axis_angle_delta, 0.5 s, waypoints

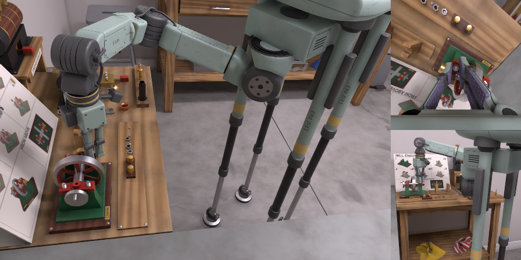R 725 -104 115, 0 0 -100, 5 100 0, 15. Base. Camera 955 425 666, -56 -51 -65, -73 68 9

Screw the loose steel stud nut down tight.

position: 0.0 0.0 0.0; rotation: 0.00 0.00 1.00 10.3; gripper: 1.0
base: 0.0 0.0 0.0
